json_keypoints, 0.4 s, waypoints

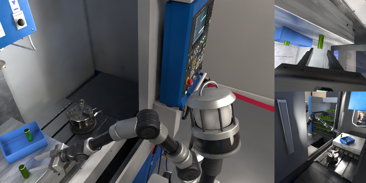R 673 356 106, 80 44 -40, -48 88 0, 62. Camera -105 697 1121, 38 -67 -64, -87 -49 -1
{"arm": {"points": [577.2, 303.2, 154.8, 693.1, 320.3, 106.3, 653.7, 391.9, 106.2]}}

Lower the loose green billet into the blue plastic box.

{"arm": {"points": [639.7, 337.1, 125.6, 752.5, 359.3, 76.7, 719.2, 420.2, 76.8]}}
